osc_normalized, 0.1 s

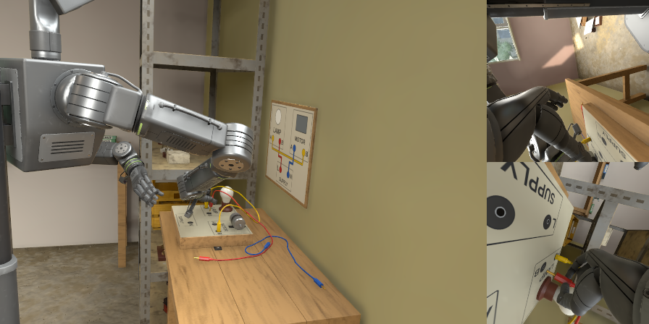R 561 -35 81, 87 -15 -47, 17 99 0, 2, tips 15 28 91, 16 48 92, 5 38 52, -8 36 47, -18 35 43. L 362 12 114, 52 -63 -58, 77 64 0, 81, tips 13 10 103, 18 -89 104, 3 -90 105, -11 -90 102, -24 -88 86. Base. Camera -267 -942 492, 71 67 -21, 69 -72 7

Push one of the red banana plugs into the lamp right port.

[-0.001, 0.004, -0.008, 0.000, 0.000, 0.000, 1.00, 0.000, 0.000, 0.000, 0.000, 0.000, 0.000, 0.000, 0.000, 0.000, 0.000, 0.000, 0.000, 0.000, 0.000, 0.000, 0.000, 0.000, 0.000, 0.000, 0.000, 0.000, -1.00, 0.000, 0.000, 0.000, 0.000, 0.000, 0.000, 0.000, 0.000, 0.000, 0.000, 0.000, 0.000, 0.000, 0.000, 0.000, 0.000, 0.000, 0.000]
